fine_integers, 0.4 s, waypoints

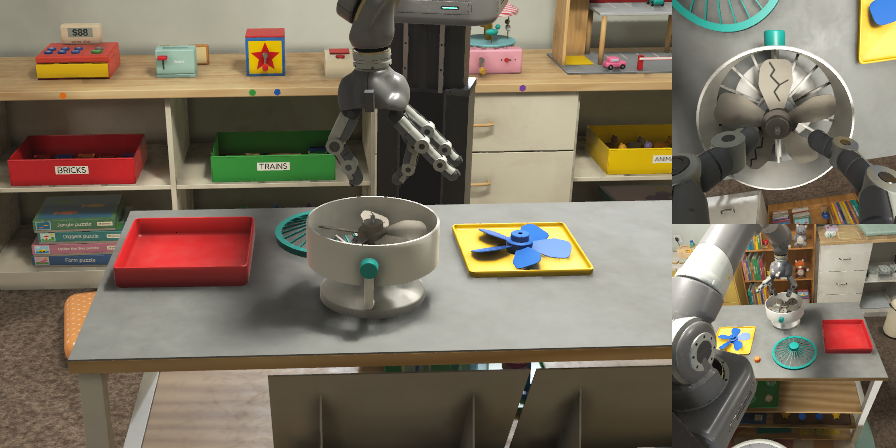R 772 79 211, -2 5 -100, -12 99 5, 46, tips 0 -36 176, 30 124 157, 0 34 178, -30 122 159. Base. Camera 2265 425 747, -89 -25 -38, -27 96 -1
77207,7928,21115,1911,-31196,-779,4636,0,-3600,17565,3034,12444,15688,0,3366,17806,-3034,12228,15920,0,0,0

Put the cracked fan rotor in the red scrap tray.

79418,7683,21213,1638,-31333,-873,4679,0,-3615,17560,3034,12449,15682,0,3405,17805,-3034,12514,15642,18,0,-1
